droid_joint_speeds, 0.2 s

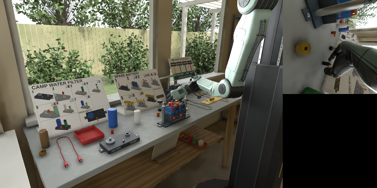R joints 101 6 84 55 -79 -141, 164 -518 34, 23 -67 -71, 95 32 0, 17, tips 20 31 149, 20 81 150, 8 53 90, -14 48 80. Torso joints 690. Base. Camera 813 566 481, -35 -89 -28, -93 36 -1

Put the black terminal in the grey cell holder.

[0.00, 0.00, -0.07, 0.01, 0.04, -0.06, 0.85, 0.000, 0.000, 0.000, 0.000, 0.000, 0.000, 0.000, 0.000, 0.000, 0.000, 0.000, 0.000, 0.000, 0.000, 0.000, 0.00]
